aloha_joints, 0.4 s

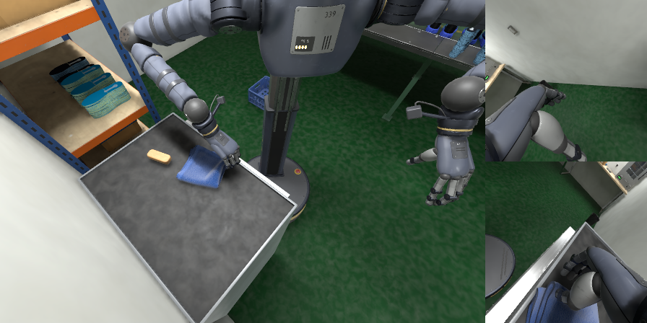R joints -46 66 3 135 54 -41 -19, 259 -262 50, -4 -6 -100, 59 81 -7, 25, tips 15 27 125, 21 66 126, 4 67 125, -12 67 121, -28 68 109. L joints 94 68 -109 130 45 -64 75, 470 249 202, 0 0 -100, -100 0 0, 96, tips 15 12 123, 21 -106 124, 4 -106 125, -13 -107 122, -28 -104 102. Torso joints 922. Camera 714 -218 727, -54 1 -84, 5 100 -3
[1.639, 1.190, -1.894, 2.276, 0.782, -1.119, 1.316, 1.00, 0.015, 0.012, 0.123, 0.021, -0.106, 0.124, 0.004, -0.106, 0.125, -0.013, -0.107, 0.122, -0.028, -0.104, 0.102, -0.802, 1.153, 0.045, 2.356, 0.949, -0.720, -0.324, 0.26, 0.015, 0.027, 0.125, 0.021, 0.066, 0.126, 0.004, 0.067, 0.125, -0.012, 0.067, 0.121, -0.028, 0.068, 0.109, 0.922]

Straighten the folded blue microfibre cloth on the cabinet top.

[1.639, 1.190, -1.894, 2.277, 0.781, -1.119, 1.317, 1.00, 0.015, 0.012, 0.123, 0.021, -0.106, 0.124, 0.004, -0.106, 0.125, -0.013, -0.107, 0.122, -0.028, -0.104, 0.102, -0.768, 1.158, 0.061, 2.418, 0.940, -0.789, -0.254, 0.26, 0.015, 0.026, 0.125, 0.021, 0.067, 0.126, 0.004, 0.067, 0.125, -0.012, 0.067, 0.121, -0.027, 0.068, 0.110, 0.922]
